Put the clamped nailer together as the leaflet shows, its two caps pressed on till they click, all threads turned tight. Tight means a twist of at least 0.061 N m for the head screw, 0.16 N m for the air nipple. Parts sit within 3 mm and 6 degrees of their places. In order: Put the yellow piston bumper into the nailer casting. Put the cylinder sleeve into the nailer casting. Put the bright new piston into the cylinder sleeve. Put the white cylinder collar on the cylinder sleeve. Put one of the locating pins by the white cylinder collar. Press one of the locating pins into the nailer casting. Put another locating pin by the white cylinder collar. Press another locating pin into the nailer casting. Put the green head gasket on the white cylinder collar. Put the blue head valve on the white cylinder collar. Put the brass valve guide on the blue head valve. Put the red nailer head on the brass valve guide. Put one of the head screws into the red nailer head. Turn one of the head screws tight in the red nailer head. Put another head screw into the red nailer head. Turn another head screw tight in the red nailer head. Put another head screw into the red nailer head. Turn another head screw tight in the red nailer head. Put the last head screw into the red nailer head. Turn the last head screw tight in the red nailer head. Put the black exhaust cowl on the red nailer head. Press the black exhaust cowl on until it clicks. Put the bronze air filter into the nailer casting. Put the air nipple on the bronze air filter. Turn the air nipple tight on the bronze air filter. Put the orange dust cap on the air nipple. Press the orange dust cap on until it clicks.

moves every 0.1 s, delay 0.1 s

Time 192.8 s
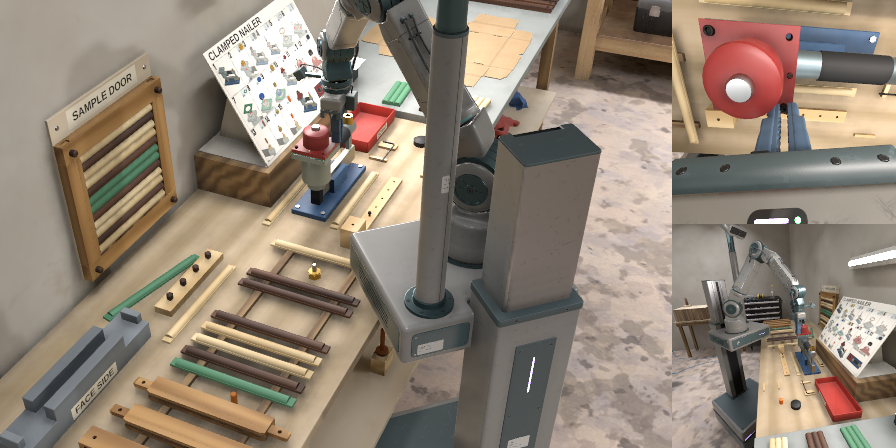C536 R500751668500600500532500595007e521636604

hold
hold
R500499502501478500510e504499502
R500499503500457500506
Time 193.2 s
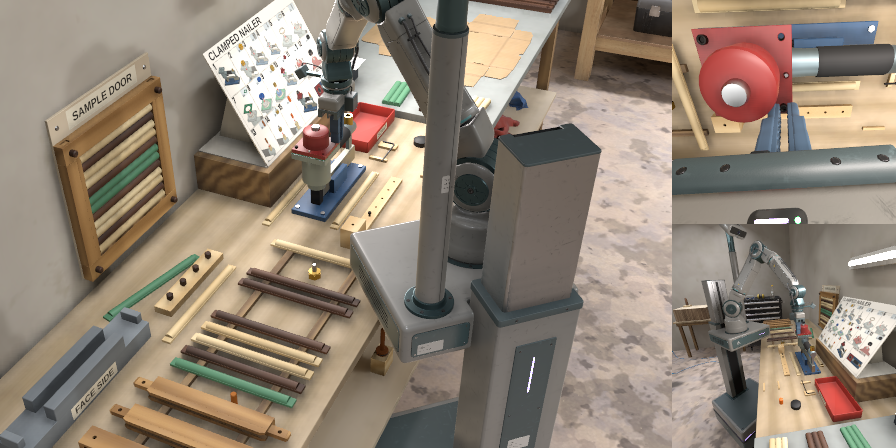C536 R500751668500600500533500594007e521636603

R501500502500447500500
R500500502500446500500
R499500502500446500500e511497509
R499500502500446500500
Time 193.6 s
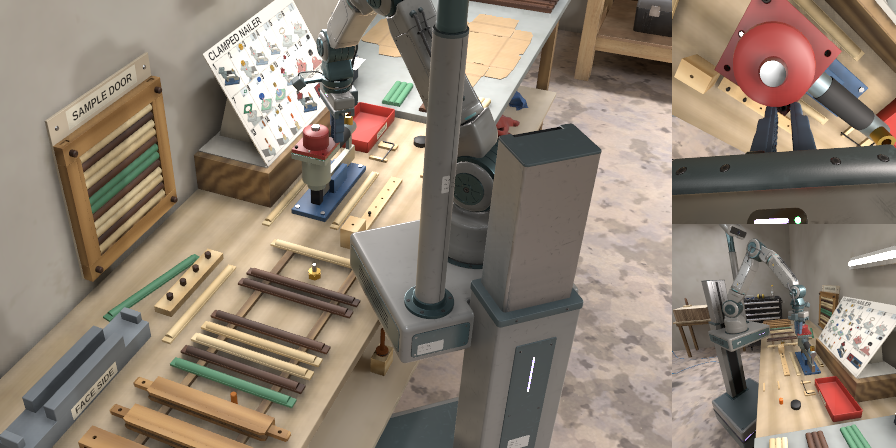C536 R500751669500600500459500591013e526635607

R499500501500446500500
R499499501500453500487
R500499500500491500500e501500500
R502500499500532500500
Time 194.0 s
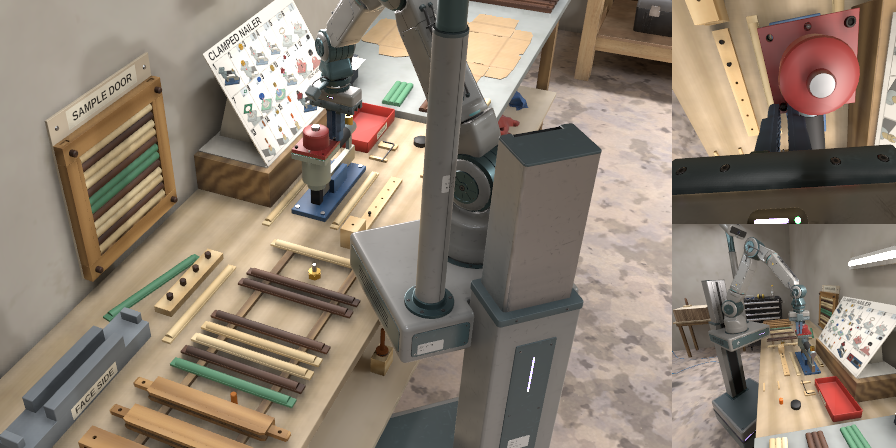C536 R500751669500600500411500545007e531634611

R502500498500553500500
R502500498500558500500e486502489
R501500498500558500500
R500500498500557500500
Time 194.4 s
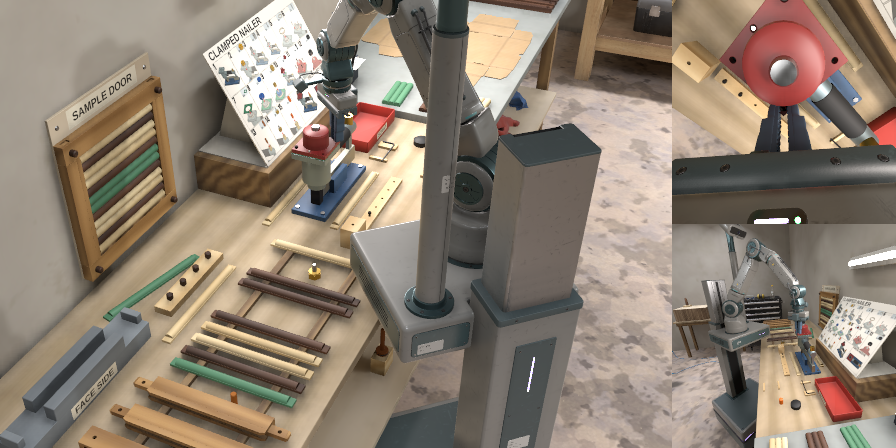C536 R500751669500600500465500594007e527635608

R500500498500557500500e485504488
R499500499500550500510
R500500500500512500505
R501500501500469500500
